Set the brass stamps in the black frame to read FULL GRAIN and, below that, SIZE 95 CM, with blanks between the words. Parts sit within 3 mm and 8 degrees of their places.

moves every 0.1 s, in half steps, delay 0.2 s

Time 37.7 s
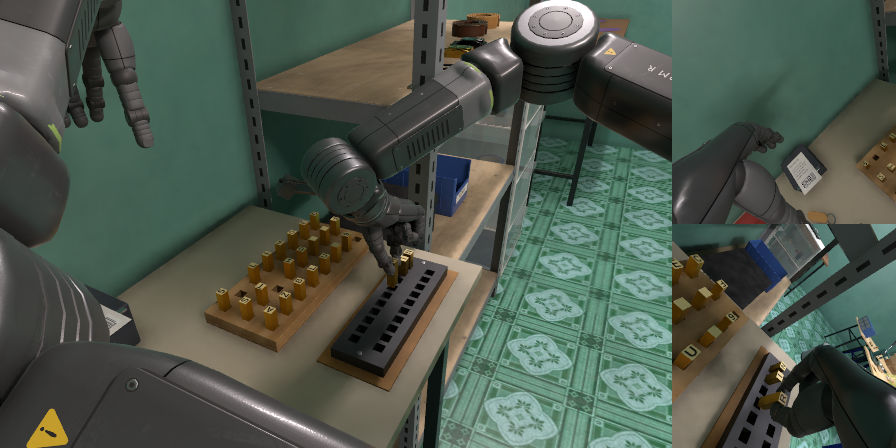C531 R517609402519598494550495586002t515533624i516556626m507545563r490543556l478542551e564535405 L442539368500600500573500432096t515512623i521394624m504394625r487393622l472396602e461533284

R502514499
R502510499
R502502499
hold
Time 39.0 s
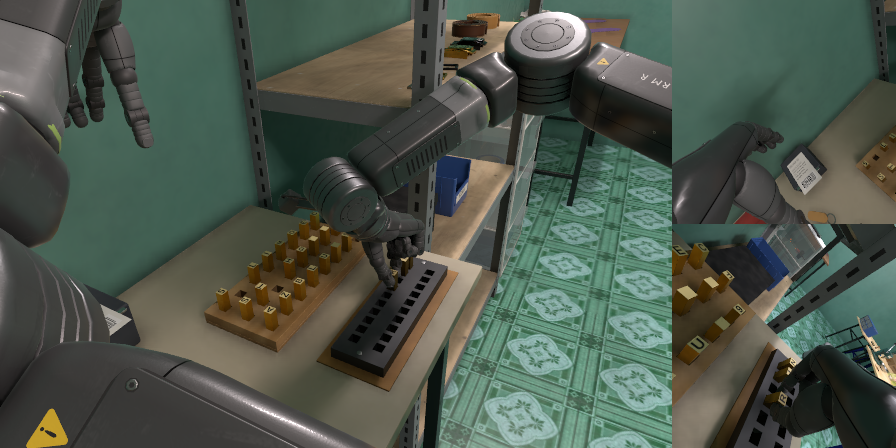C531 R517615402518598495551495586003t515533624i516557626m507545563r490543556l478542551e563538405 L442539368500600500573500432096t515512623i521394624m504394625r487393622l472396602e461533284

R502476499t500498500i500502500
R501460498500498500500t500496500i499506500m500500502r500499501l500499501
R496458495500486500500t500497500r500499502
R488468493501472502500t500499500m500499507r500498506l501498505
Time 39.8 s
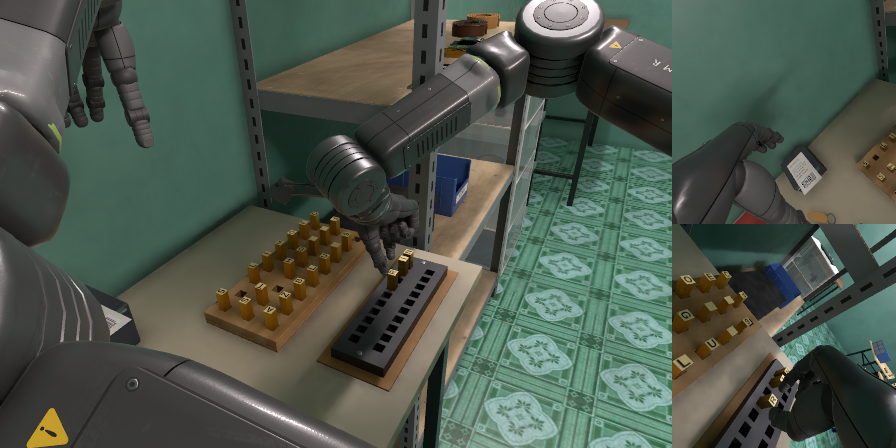C531 R514607401518598498535495594011t515528624i515565626m507543569r490541561l479540555e565533404 L443539368500600500573500432096t515512623i521394624m504394625r487393622l472396602e461533284

R459496481497414505500l500500502e526484511
R460498478497414505500r500500502
R461498480497412505500r500500502l500500501
R459498481495412506500r500501501e544504529
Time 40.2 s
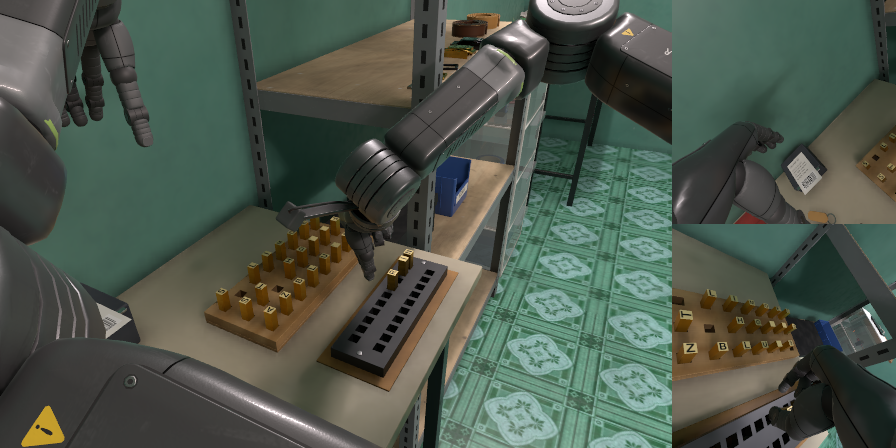C531 R505606397513599507479496598010t515529624i515565626m506543574r490539564l479539558e568529405 L442538367500600500573500432096t515512623i521394624m504394625r487393622l472396602e461532284

R461498480495412504500r500501501e541506525
R459498481495412504500e541514525
R459498481493412504500l500500501e537520525
R459498483492414502500e527520519
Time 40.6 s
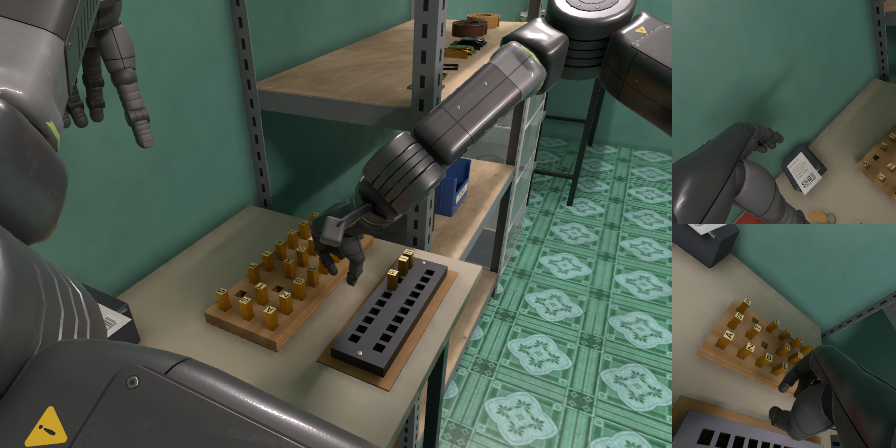C531 R496607393505599510422498562010t515529624i515565626m506543574r491540566l479539559e576529410 L442539368500600500573500432096t515512623i521394624m504394625r487393622l472396602e461532284

R462498484494420500500e512518511
R464498486494426500500e500520506
R466498485494430502500
R467496487494434502500e486554508
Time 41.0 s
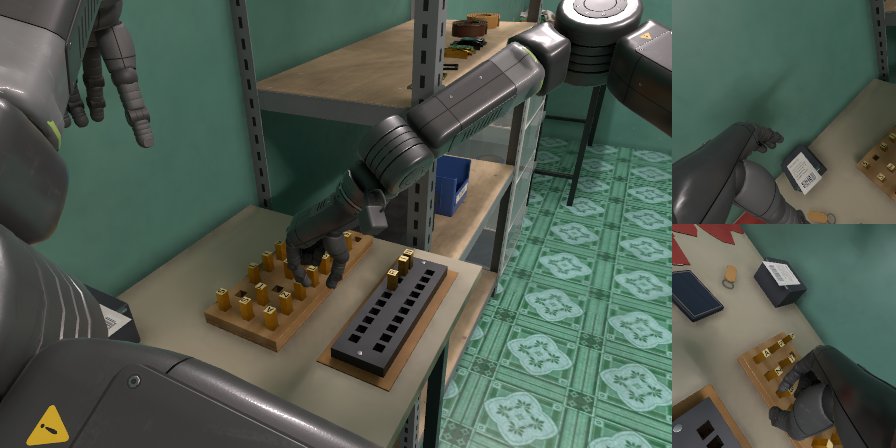C531 R487607389500600507400500508010t515529624i515565626m506543574r491540566l479539560e580532413 L443539368500600500573500432096t515512623i521394624m504394625r487393622l472396602e461532284

R467498487496434499500e478588509
R464498486497430497500e465616500
R462500484497422497500e442610480
R464500484497422497500
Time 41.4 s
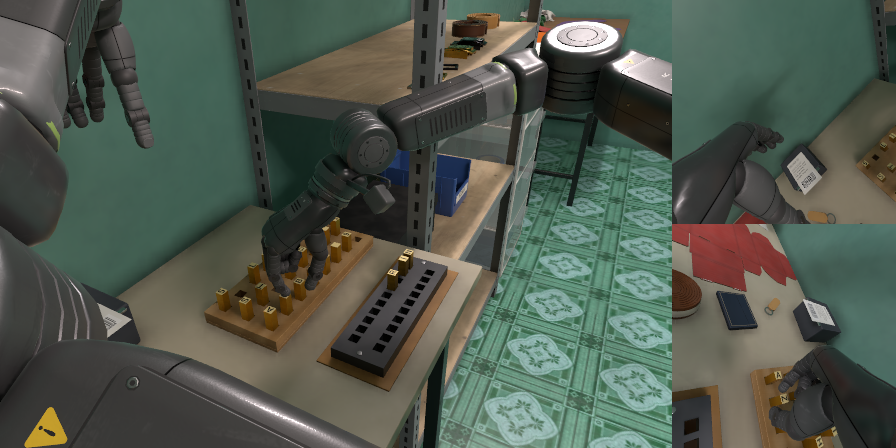C531 R480606386498600503407500463010t515529624i515565626m506543574r491540566l479539560e578542415 L442539368500600500573500432096t515512623i521394624m504394625r487393622l472396602e461532284

R466498483498426499500
R475500485498442499500
R483508491499460498500
R493508496500478500500
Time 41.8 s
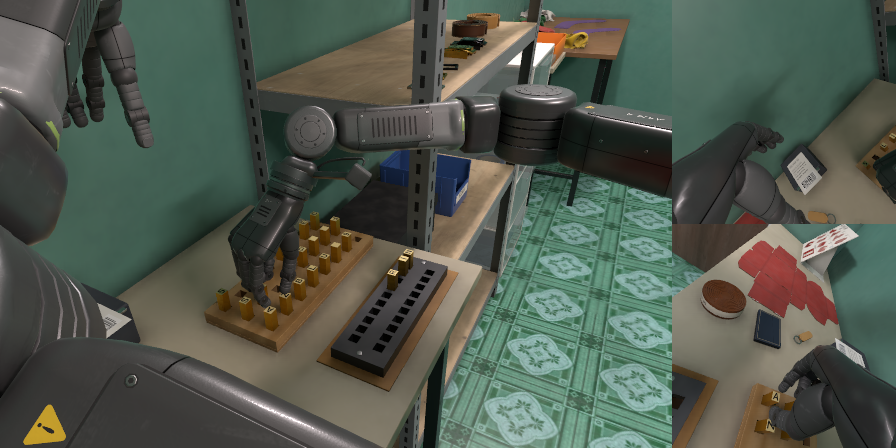C531 R472607383500600500438500422010t515529624i515565626m506543574r491540566l479539560e564559408 L442539368500600500573500432096t515512623i521394624m504394625r487393622l472396602e461532284

hold
hold
hold
hold
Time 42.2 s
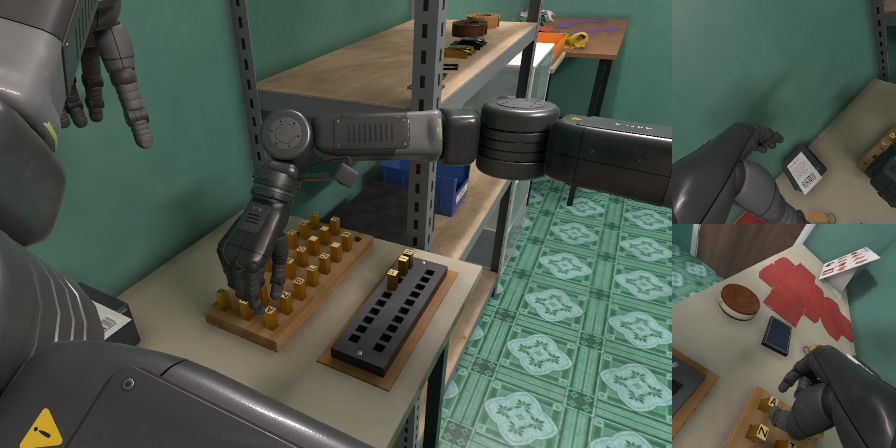C531 R471608382500600499449499414010t515529624i515565626m506543574r491540566l479539560e557561402 L442539368500600500573500432096t515512623i521394624m504394625r487393622l472396602e461532284

hold
R502512499
R502528499t500503500i500495499
R502530499t500505500i501493500
R502522499t500505500
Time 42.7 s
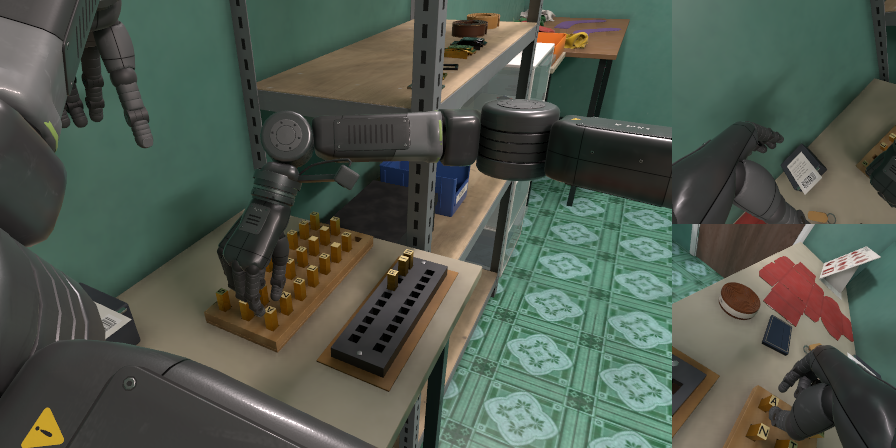C531 R471610382500600500449500414010t515529624i515565626m506543574r491540566l479539560e557561402 L442539367500600500573500432096t515512623i521394624m504394625r487393622l472396602e461532284

R502510499t500505500i501494500
R502504499t500501500i500497499
R502502499t501505498i501493497r500500499l500501499
R502500499t501509497i501490496m500500497r500500497l501500498
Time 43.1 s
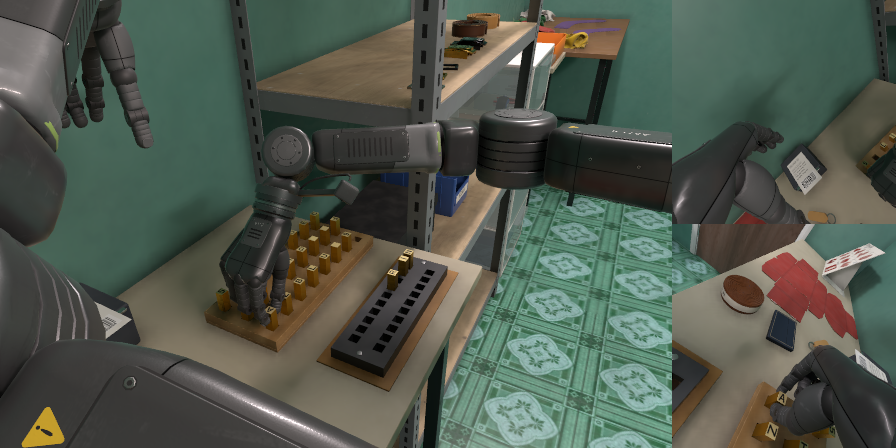C531 R470614382500600500449500414003t515533625i516558626m506543574r491540566l479539560e557564402 L442539368500600500573500432096t515512623i521394624m504394625r487393622l472396602e461532284

R502490501t501512496i502489496l501500497
R504476501m501500497r500500497l501500497
R504456499m501500497r500500497e499472502
R504442501m500500497l500500497
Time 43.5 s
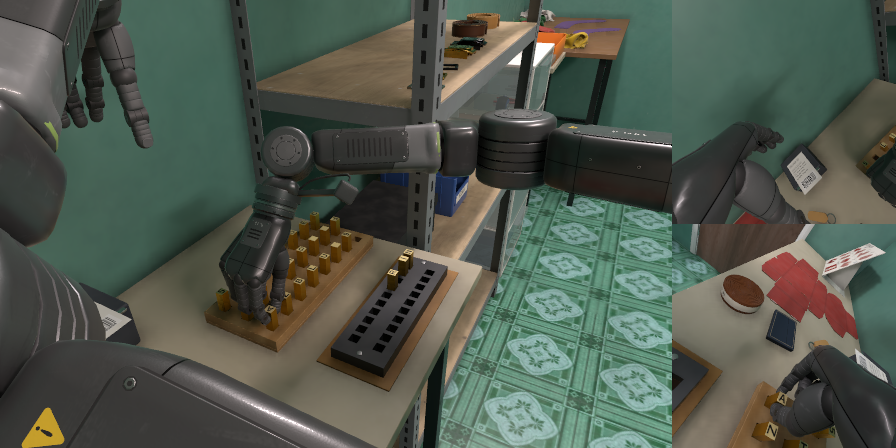C531 R470614382500600500449500414002t515534624i516557625m506544572r491540564l479539558e557564401 L442539368500600500573500432096t515512623i521394624m504394625r487393622l472396602e461532284

R514440506502512499500m500500497r499500497
R531446514500528500500
R554462526500546500500m500500497r500501497l500501498
R571476535499562502500e610470568
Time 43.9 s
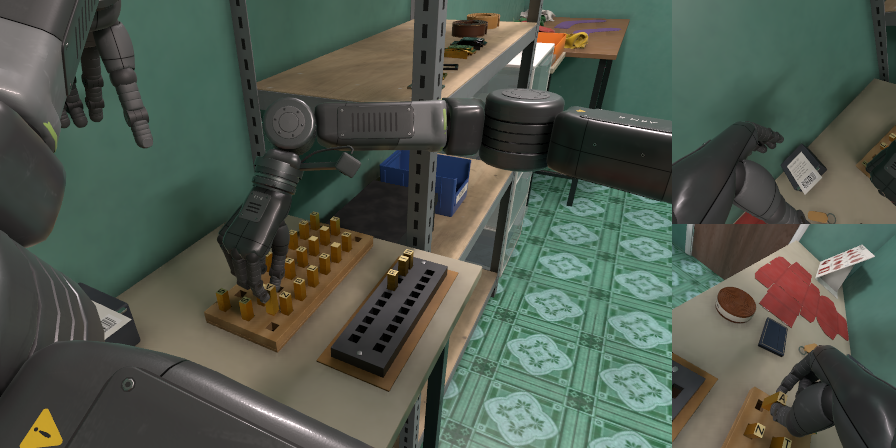C531 R472603382500600500445501417001t515534624i516557625m506544568r490540560l479539554e558558403 L442539367500600500573500432096t515512623i521394624m504394625r487393622l472396602e461532284

R585488541499576502500m500500497r500501498l500501498
R592494542498582501500
R594496541498584501500
R592496542498586501500t502511497m500501498r500501499l500501499
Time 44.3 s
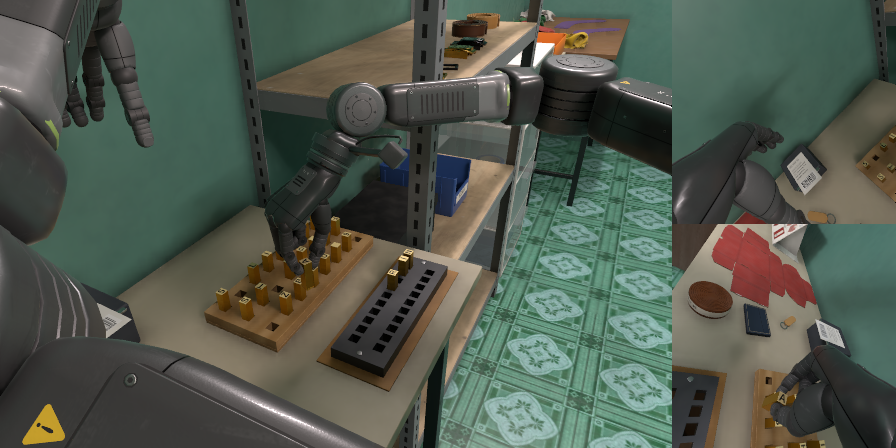C531 R486599390499600500414499449002t515534624i516557625m507544565r490541557l479540552e579552416 L443538368500600500573500432096t515512623i521394624m504394625r487393622l472396602e461532284

R592498542498586501500
R590498542498586501500
R582498538501578502500r499501499l500501500e570486502
R573498535500570500500
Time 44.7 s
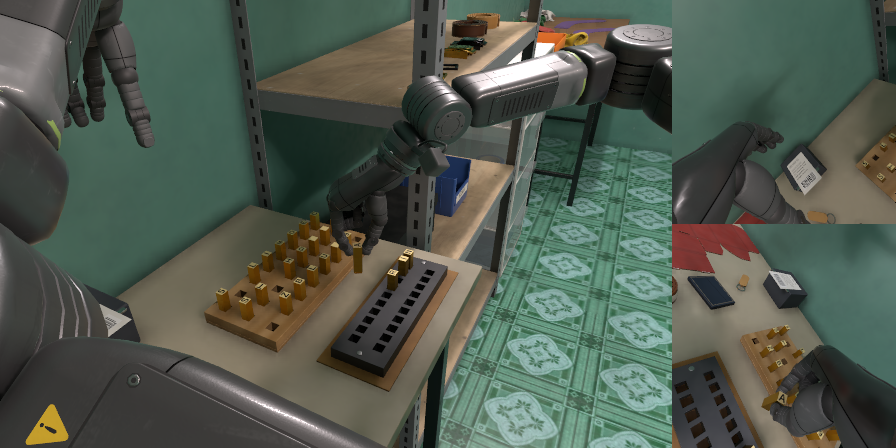C531 R505599399498600500400498506002t515534624i516557625m507545563r490542556l478541551e603545422 L443539368500600500573500432096t515512623i521394624m504394625r487393622l472396602e461532284

R553506524500552500500
R534516517500534500500
R517530508501518498500
R504536501
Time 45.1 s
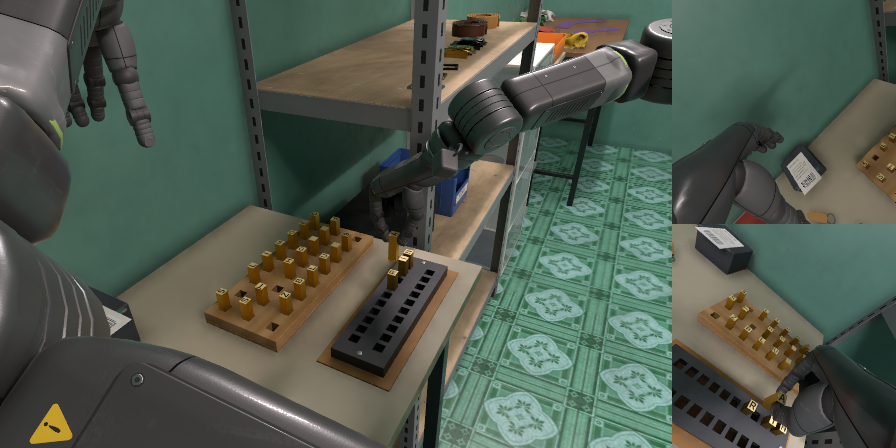C531 R517600406497600500411497545002t515534624i516557625m507545563r490543556l478542551e614543422 L443539368500600500573500432096t515512623i521394624m504394625r487393622l472396602e461532284

R501534498
R501526498
R501512498
hold
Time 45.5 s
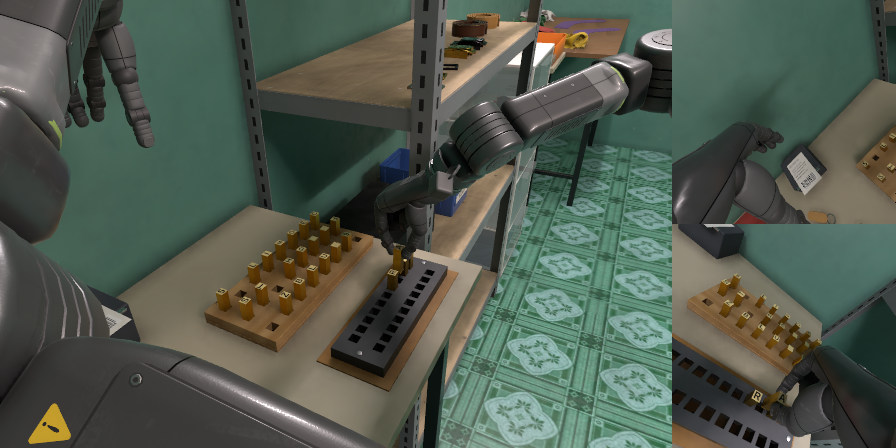C531 R519607407498600501415498552002t515534624i516557625m507545563r490543556l478542551e614547423 L443539368500600500573500432096t515512623i521394624m504394625r487393622l472396602e461532284

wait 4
R499496498
hold
hold
hold
R499502498500502500500
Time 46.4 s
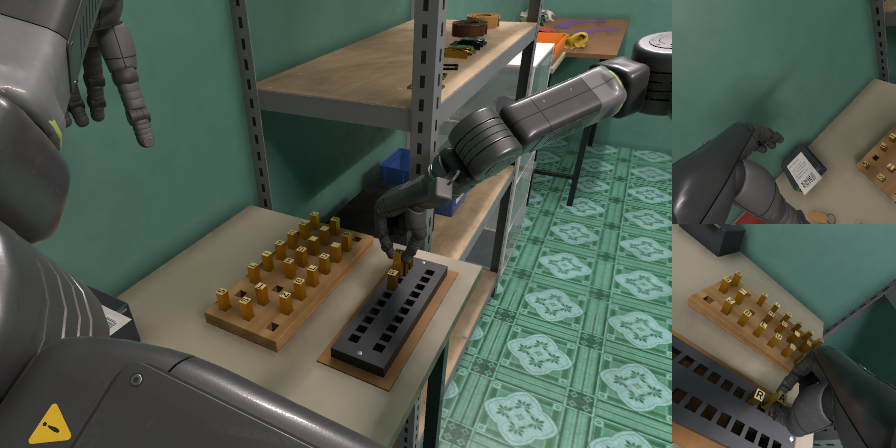C531 R519608407498600501415498552002t515534624i516557625m507545563r490543556l478542551e614548423 L443539368500600500573500432096t515512623i521394624m504394625r487393622l472396602e461532284

R499508498499504498500
R499514498
R502516499
R501512498e498500501
hold
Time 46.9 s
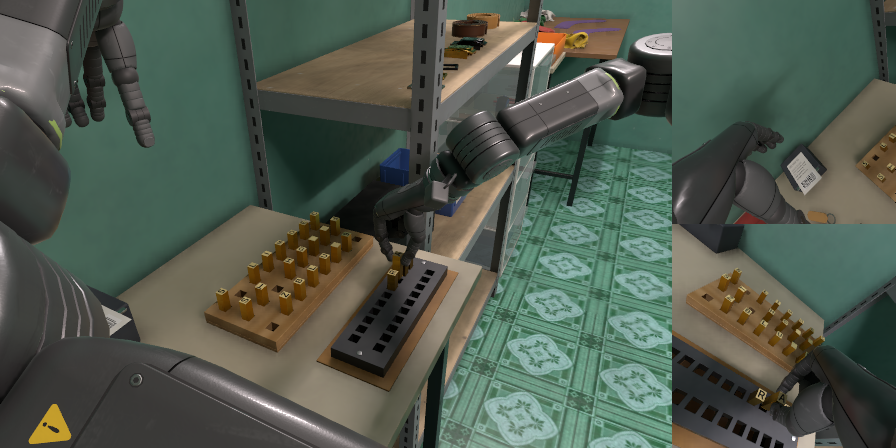C531 R519610407499600501415499553002t515534624i516557625m507545563r490543556l478542551e613548423 L443539368500600500573500432096t515512623i521394624m504394625r487393622l472396602e461532284

R499496498
hold
hold
R501506498
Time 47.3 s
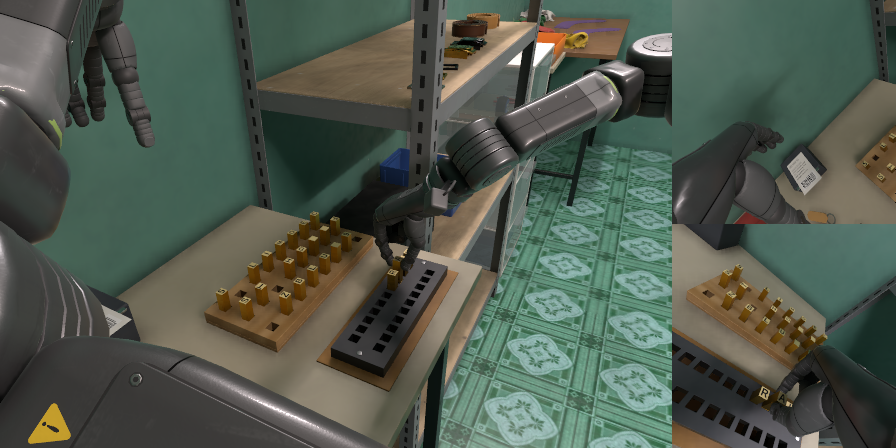C531 R519612407499600501415499553002t515534624i516557625m507545563r490543556l478542551e613548423 L443539368500600500573500432096t515512623i521394624m504394625r487393622l472396602e461532284

R501514498
R501516498
R500508500t501509498i501492498
Rt500503499i500497499
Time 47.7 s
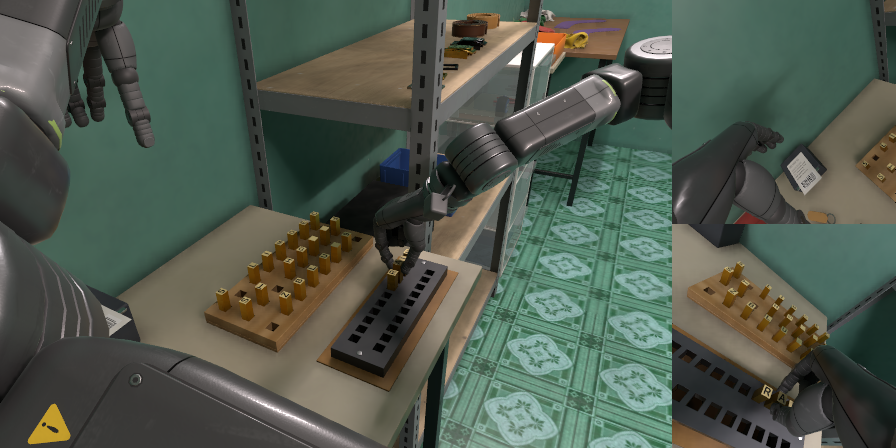C531 R519614407499600501415499553002t515534624i516557625m507545563r490543556l478542551e612549423 L443539368500600500573500432096t515512623i521394624m504394625r487393622l472396602e461532284

R501496498t500499500i500500499
R501494498t500498500i500501500
R501490498t500498500i500502500
R499476498t500498500i500502500
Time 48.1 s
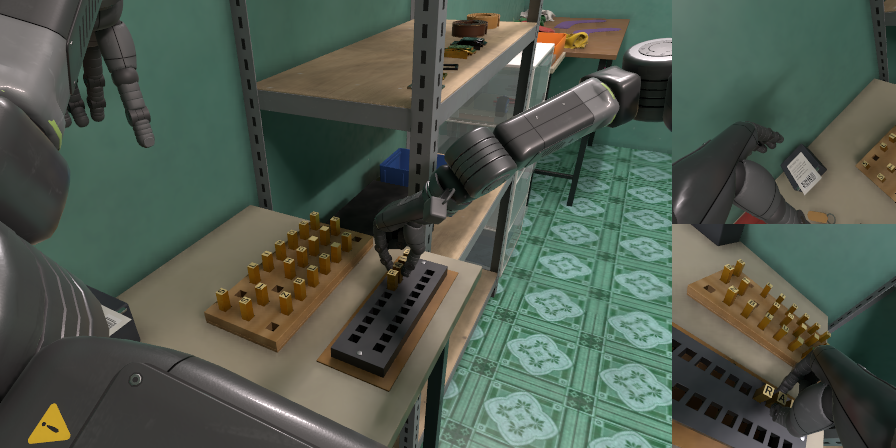C531 R519615407499600501415499553004t515532624i516558625m507545563r490543556l478542551e612550423 L443539368500600500573500432096t515512623i521394624m504394625r487393622l472396602e461532284

R499460498500502500500t501497500i500503500
R490458503500512500500t500498500i499504500m500499503r500499502l500499502
R479468506500526500500m500499504r500499504l500499503
R460480512500546500500m500497506r501497505l501498505e427482494
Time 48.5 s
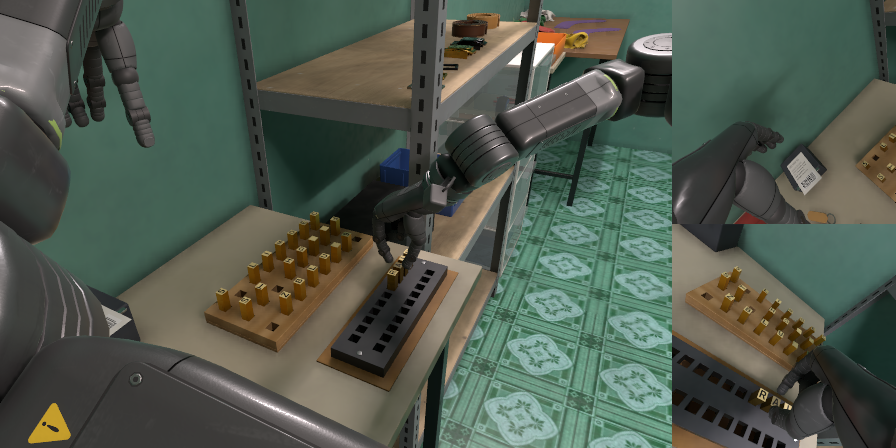C531 R518610407499600501416499554009t515529625i516561625m507545563r490542556l478542551e613548423 L443539368500600500573500432096t515512623i521394624m504394625r487393622l472396602e461532284

R446490516499562498500i500501500m500500507r500499506l501499503e399486488
R435496519499572498500m500500505l501498503e382494481
R431498520500580500500m500501504r500501503l501499503e372500469
R430496523502582499500r500500502e373500458
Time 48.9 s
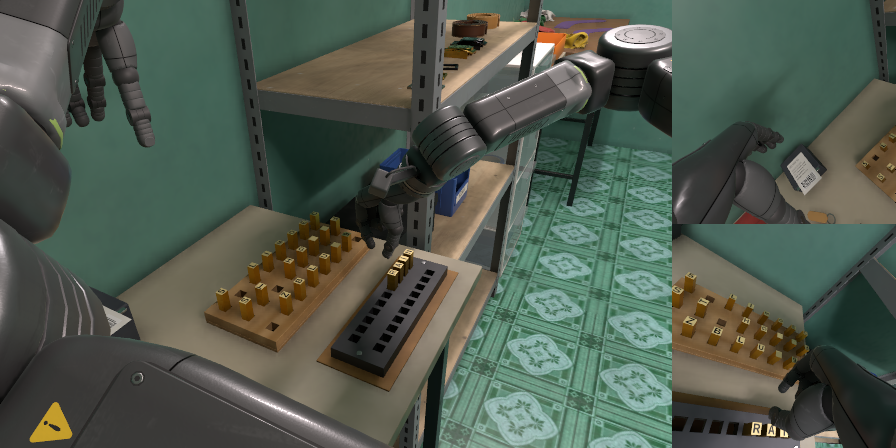C531 R510606410500600500439500579009t515529624i515564625m507543570r490540563l478540556e600545422 L443539368500600500573500432096t515512623i521394624m504394625r487393622l472396602e461532284

R430496523502584499500m499500502r500500502l500500502e372510448
R431500520500582500500e375518439
R432498522501580502500l500500501e381520429
R440496522502572501500m500501501
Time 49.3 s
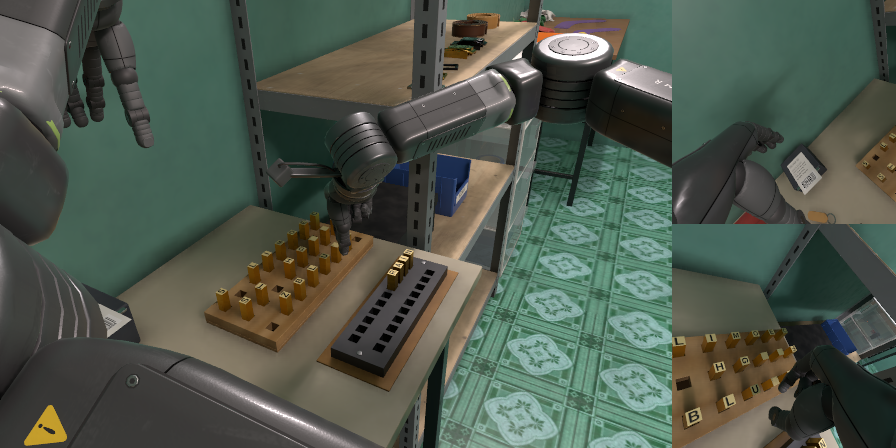C531 R497606414501600500485500599010t515529624i515564625m507543573r490540565l479539558e575545414 L443539368500600500573500432096t515512623i521394624m504394625r487393622l472396602e461532284

R447498520502562501500
R460502514500548500500
R474508512501534502500
R490508507501520502500
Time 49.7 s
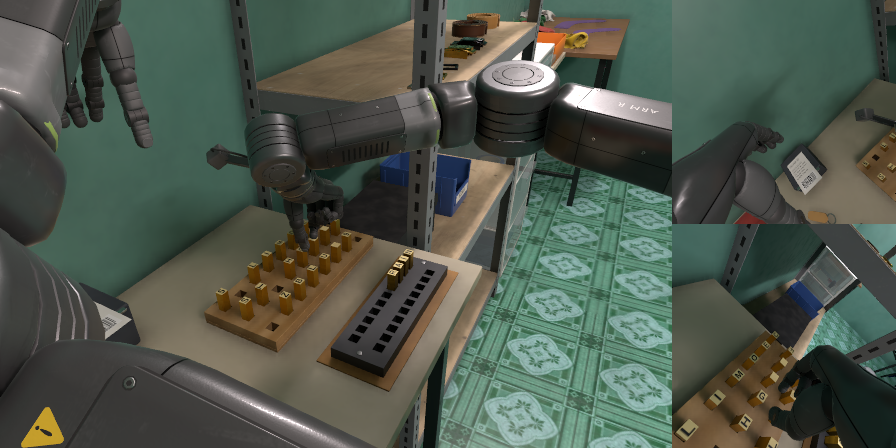C531 R483607418501600500540500592010t515529624i516564625m506544574r490540566l478539559e554550399 L442539368500600500573500432096t515512623i521394624m504394625r487393622l472396602e461532284

R499502504
hold
hold
hold
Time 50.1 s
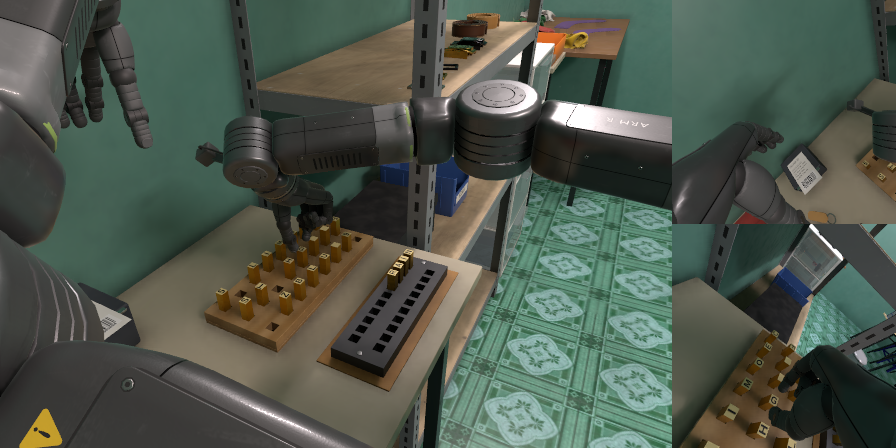C531 R480608419500600499551500586010t515529624i516564625m506544574r490540566l478539559e546553390 L442539367500600500573500432096t515512623i521394624m504394625r487393622l472396602e461532284

hold
hold
R504498501
R505498503
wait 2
R504498499
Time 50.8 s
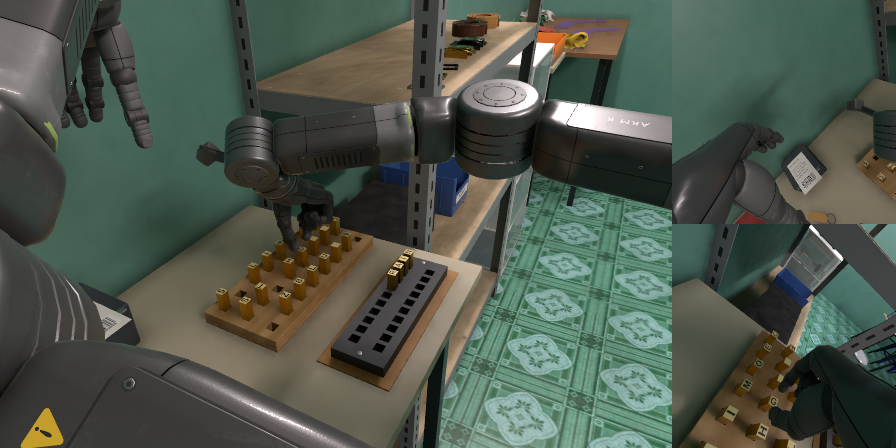C531 R480608419500600500551500586010t515529624i516564625m506544574r490540566l478539559e546553390 L442539367500600500573500432096t515512623i521394624m504394625r487393622l472396602e461532284

hold
R504504499
R504518499
R504530499t500505500i500496500
R504528499i500495500
R502518499t500505500i500495500
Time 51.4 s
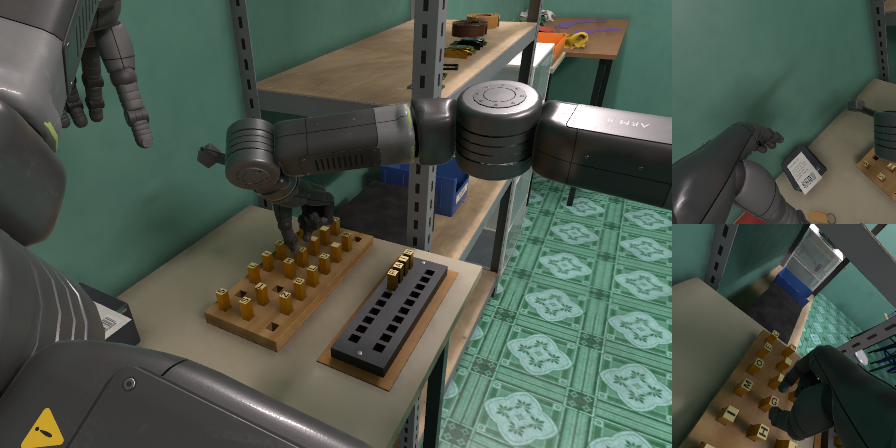C531 R480610420500600500551500586010t515529624i516564625m506544574r490540566l478539559e546554390 L442539367500600500573500432096t515512623i521394624m504394625r487393622l472396602e461532284

R504508499t500505500i501495500
R504504499t500500499
Rt500504498i500495498m500500499
R502498499t501509497i501492497m500500497r500500498l501501498
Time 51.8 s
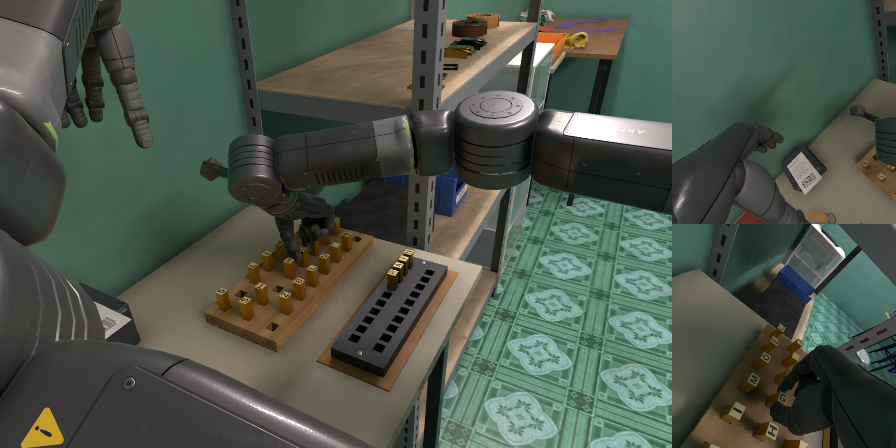C531 R480614419500600500551500586003t515534625i516559626m506544575r490540566l478539559e546556390 L442539368500600500573500432096t515512623i521394624m504394625r487393622l472396602e461532284

R502486499t501513496i501490496r500500497
R504470499m500500497r500500497l501500497
R504450501t501511497i502490496m500500497r500500497l500500498
R508440498500496500500m500500497r500500497l500500498
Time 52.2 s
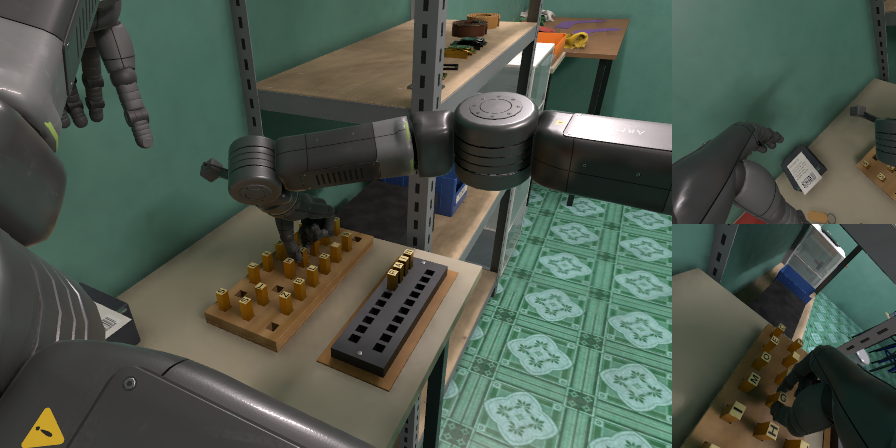C531 R480614419500600500551500586002t515534624i516558625m506544572r490540564l479540558e546556390 L442539368500600500573500432096t515512623i521394624m504394625r487393622l472396602e461532284

R514440492500484500500m500500497r500500497l500500498
R526452484500468500500
R539466478500452500500m500500497r500501497l500501498
R548480471500440500500e581472570
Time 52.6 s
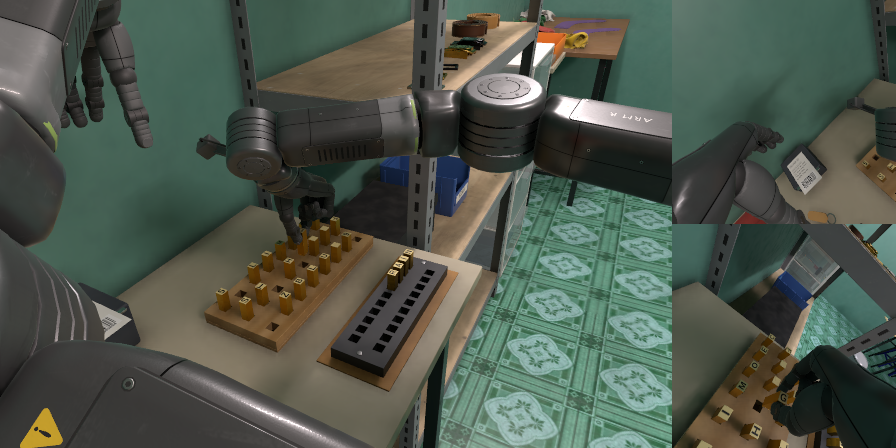C531 R481604419500600500547500588001t515535624i516558625m506544569r490540561l479540555e548551393 L442539367500600500573500432096t515512623i521394624m504394625r487393622l472396602e461532284

R556490465500428500500m500500497r500501497l500501498e591476569
R563496458502422499500e598482563
R566498455502416499500m500500497r500501498l500501498e605490559
R566498455500414500500e607494550
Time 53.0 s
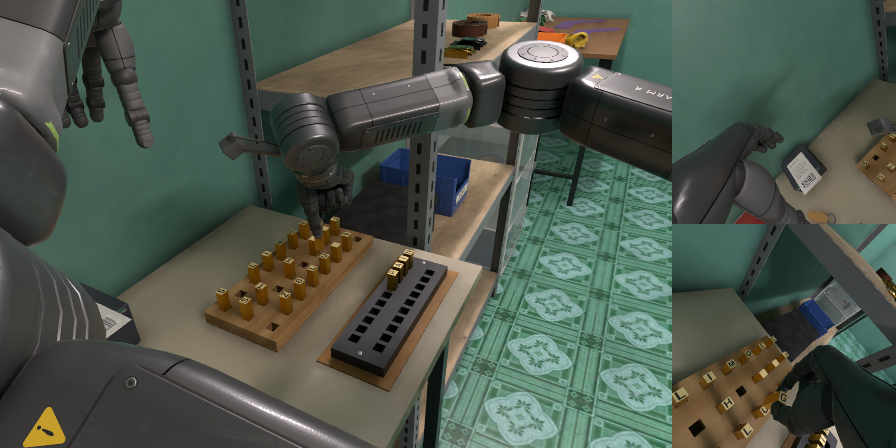C531 R488599415500600501516499599001t515535624i516558625m506544566r490541558l478541553e564545407 L442539368500600500573500432096t515512623i521394624m504394625r487393622l472396602e461532284

R566498455500414500500e609502543
R563496458500418500500e608500533
R557498460500426500500
R549500467500436500500
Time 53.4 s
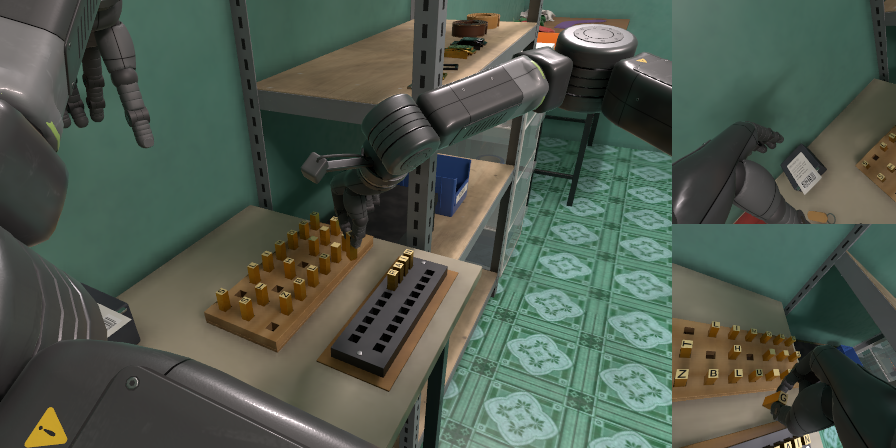C531 R503599405499600502452498588001t515535624i516558625m506544563r490542556l478542551e586543418 L443539368500600500573500432096t515512623i521394624m504394625r487393622l472396602e461532284

R536508475498452501500
R524516482498468501500
R512528490
R503536495
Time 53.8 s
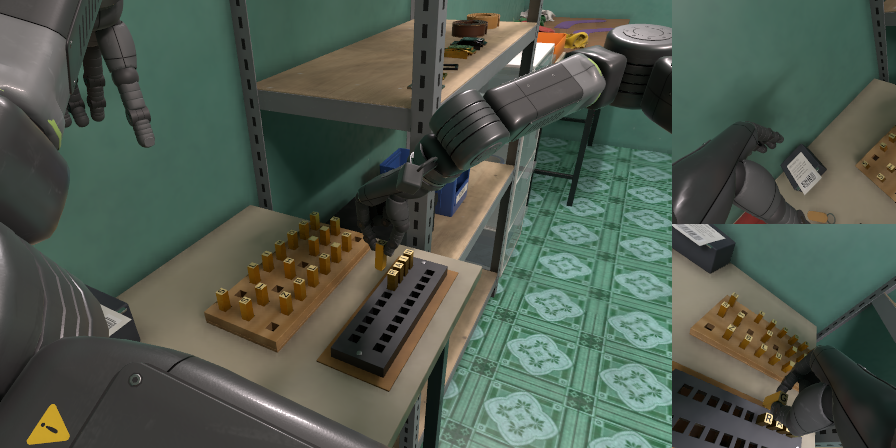C531 R512599399498600502420497560001t515535624i516558625m506544563r490542556l478542551e603545422 L443539368500600500573500432096t515512623i521394624m504394625r487393622l472396602e461532284

R502534499500500500500
R500526500
R502512499
R501502498t502511497m500501500r499501500
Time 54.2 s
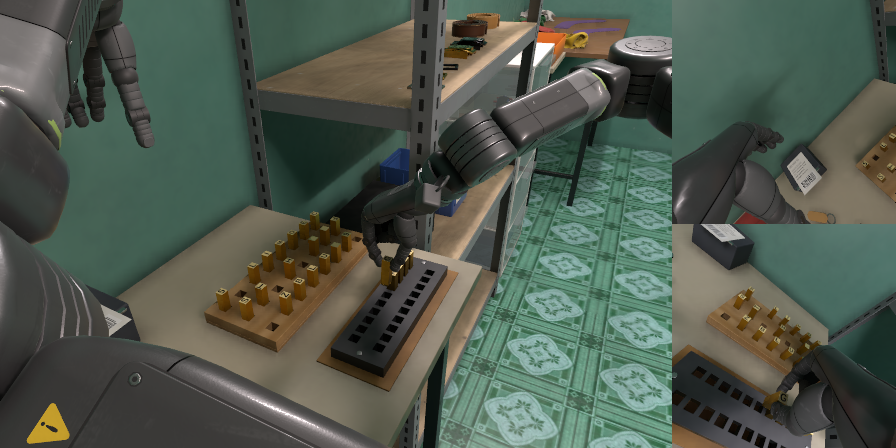C531 R514607398498600501415498552001t515535624i516558625m506544563r490542556l478542551e605549423 L443539368500600500573500432096t515512623i521394624m504394625r487393622l472396602e461532284

hold
hold
hold
hold
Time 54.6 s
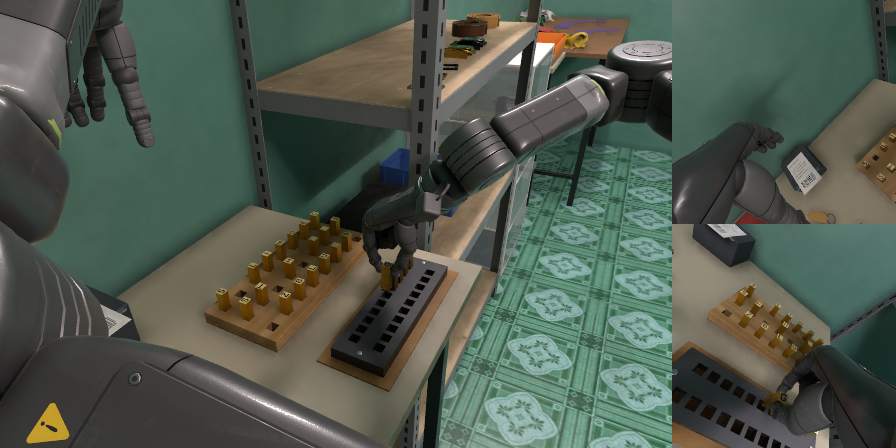C531 R514608398498600501415497552002t515535624i516558625m506545563r490543556l478542551e605550423 L443539368500600500573500432096t515512623i521394624m504394625r487393622l472396602e461532284

R499498498
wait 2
R499498498
R499500496501502496500
R501504496500504494500
R501504496
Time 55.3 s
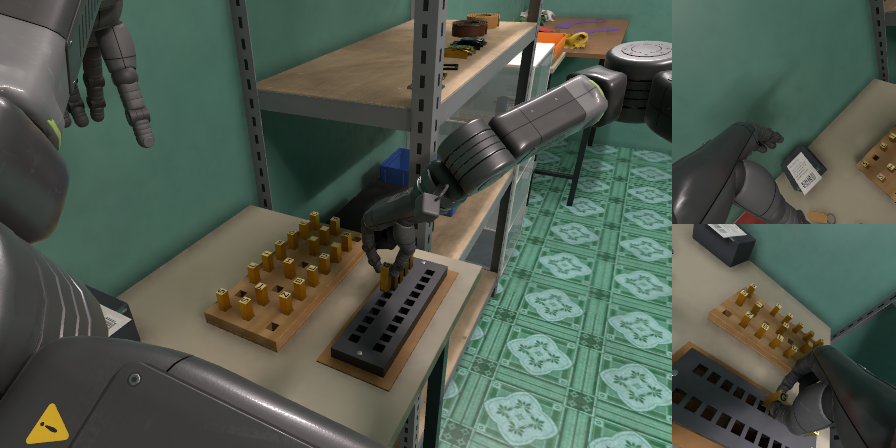C531 R513609398498600501415498552002t515535624i516558625m506545563r490543556l478542551e605550423 L443539368500600500573500432096t515512623i521394624m504394625r487393622l472396602e461532284

R501506498
R501510498e498498501
R502514499
R502508499
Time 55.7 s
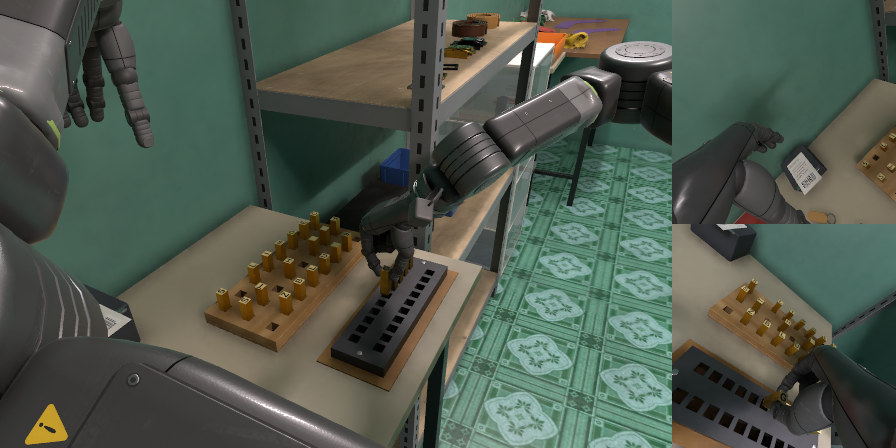C531 R513610397501600501416500554002t515535624i516558625m506545563r490543556l478542551e603550422 L443539368500600500573500432096t515512623i521394624m504394625r487393622l472396602e461532284

R501502498
hold
hold
hold
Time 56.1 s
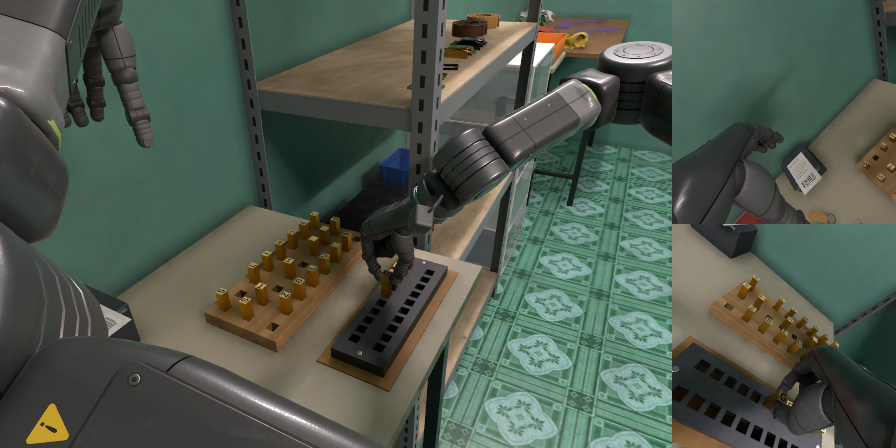C531 R514612397501600501416500554002t515535624i516558625m506545563r490543556l478542551e603550422 L443539368500600500573500432096t515512623i521394624m504394625r487393622l472396602e461532284

R502506499
R502514499
R502514499
R499508498t502508498i501492498
Rt500503499i500497499
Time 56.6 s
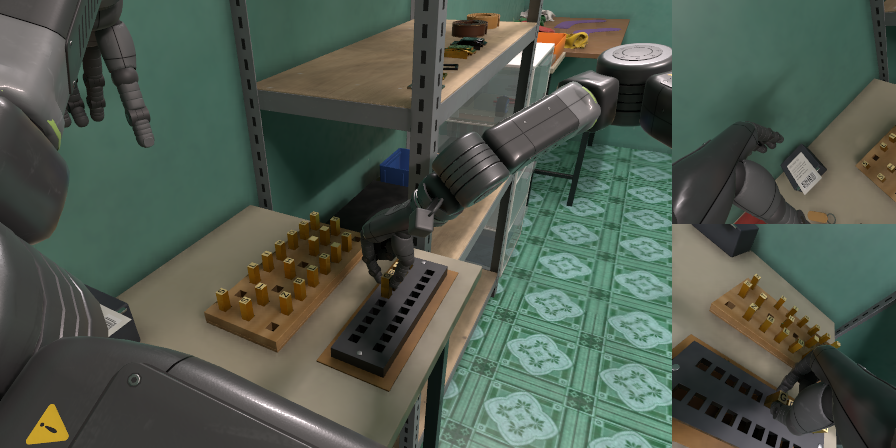C531 R514614397501600501416500554002t515535624i516558625m506545563r490543556l478542551e603551422 L443539368500600500573500432096t515512623i521394624m504394625r487393622l472396602e461532284

R501498498t500499500i500501500
R502494499
R502490499t500498500i500502500
R502474499t500498500i500502500
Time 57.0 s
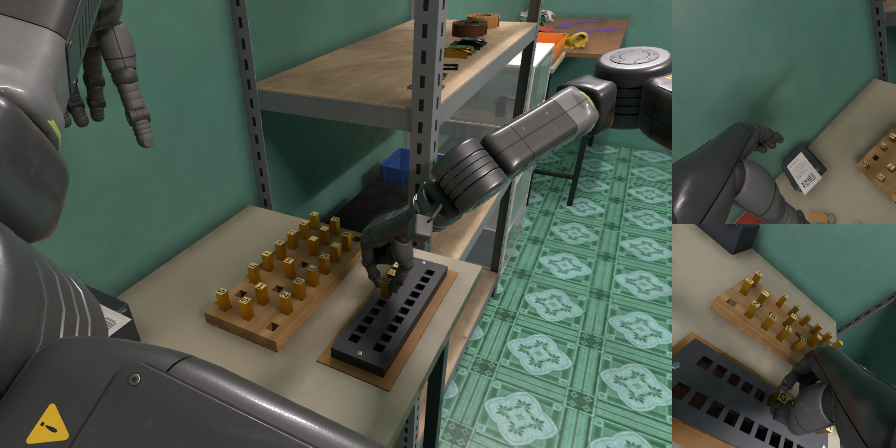C531 R514615397501600501416500554003t516535624i516559625m506545563r490543556l478542551e602552422 L443539368500600500573500432096t515512623i521394624m504394625r487393622l472396602e461532284

R500460500t500497500i500503500
R490458509t500497500m500499503r500499502l500499502
R479468521i499502500r500499504l500499503
R463480538500498500500m500499507r501497505l501498506
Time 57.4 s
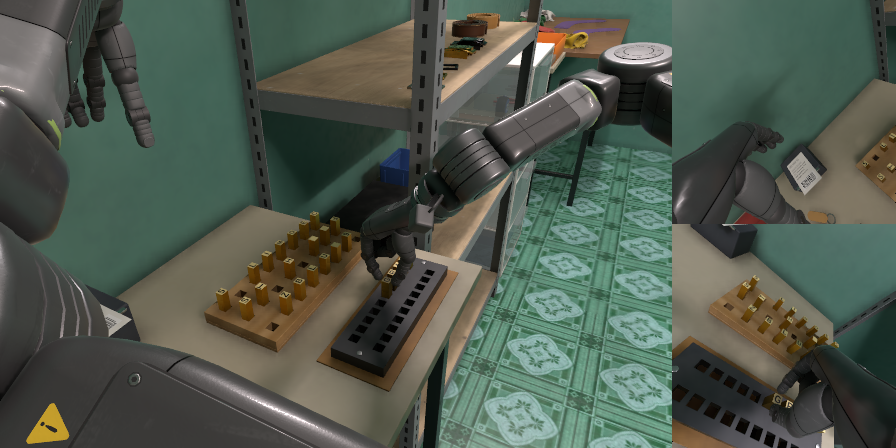C531 R514611397501600501416500554007t515532624i516562625m506545563r490543556l478542551e603550422 L443539368500600500573500432096t515512623i521394624m504394625r487393622l472396602e461532284

R452490550m500500505r500499506l501499504e476494497
R442496559500498500500m500500503l500500503e467496495
R436496567500498500500m500500502r500501503l500500502e463500494
R435498569498498501500m500500502r500500502e456506492
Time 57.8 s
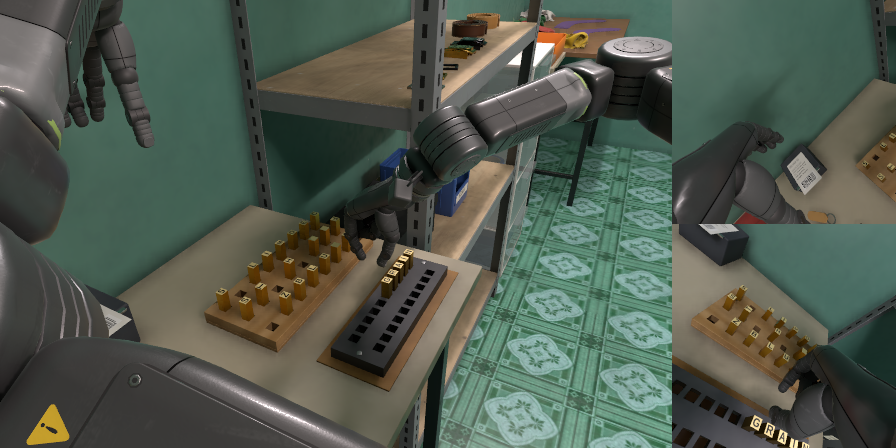C531 R508607403501600501415500553009t515530624i515564625m506544568r490540561l478540555e600548422 L443539368500600500573500432096t515512623i521394624m504394625r487393622l472396602e461532284

R435498569499498502500m500500502r500500502l501500501e453510491
R441498561501498502500m500500502l501500501e457508490
R449498553501498502500m500500502r500500501
R463504538m500500502
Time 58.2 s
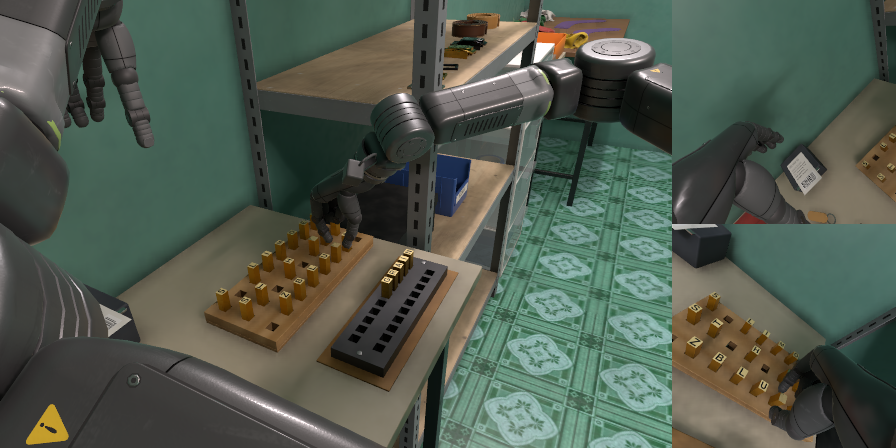C531 R494607418501600500414501552009t515530624i515564625m507544571r490541565l478540558e592549420 L443539368500600500573500432096t515512623i521394624m504394625r487393622l472396602e461532284

R476508526l500499501
R489506512
R497500505
hold
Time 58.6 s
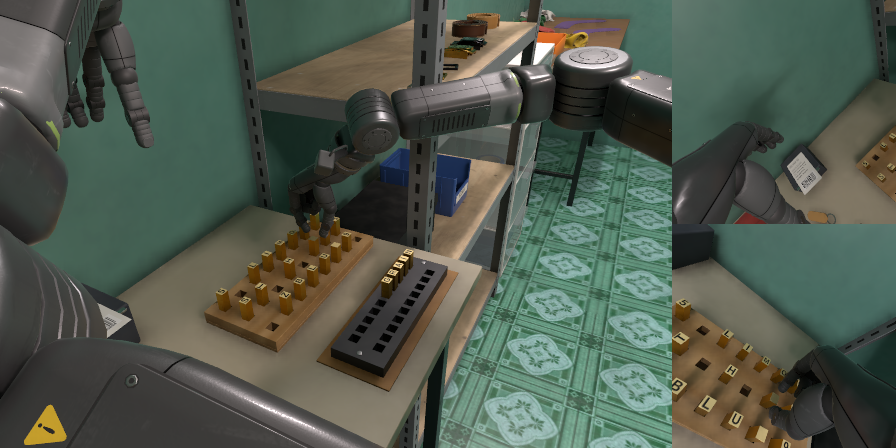C531 R485608427501600500414501551009t515530624i515564625m507544573r490541566l479539559e585551419 L442539368500600500573500432096t515512623i521394624m504394625r487393622l472396602e461532284

hold
R501514498
R501528498t500502500i500497500
R501532498t500505500i501495500
R500520500i501495500
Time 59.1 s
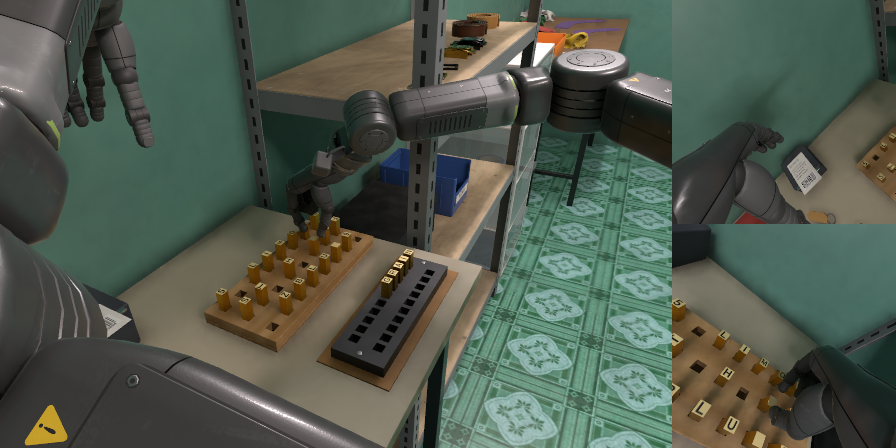C531 R484608428500600500414500551009t515530624i515564625m507544574r490541566l478539560e585551418 L443539368500600500573500432096t515512623i521394624m504394625r487393622l472396602e461532284

R502510499t500504500i501495500
R502504499i500495500
Rt500503499i500496499
Rt501508497i501493497m500500498r500500498l501501498
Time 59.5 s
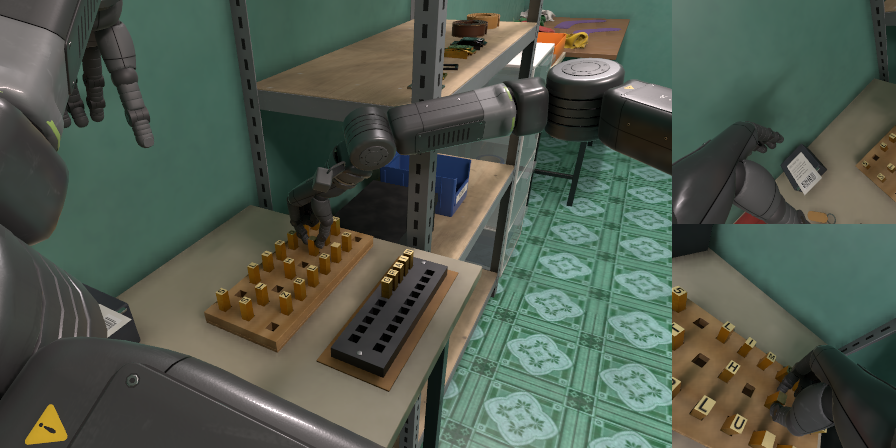C531 R484614428500600500414500551003t515534624i516560626m507544574r490541566l478539560e584554418 L443539368500600500573500432096t515512623i521394624m504394625r487393622l472396602e461532284

R501490498t501512496i502490496m500500497r500500497
R501476498m500500497r500500497l501500497
R501454498i502489496m500500497r500500497l501500497
R503442497i501489496m500500497r500500497e502470499
